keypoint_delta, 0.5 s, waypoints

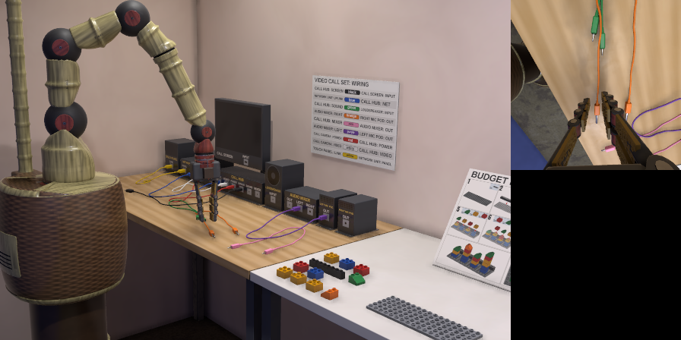R -156 593 2009, 4 100 -8, 94 -1 34, 25. Base. Camera 1451, 0 21 98, 100 0 0

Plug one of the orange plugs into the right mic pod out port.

R509496486499497477510497476 B500500500
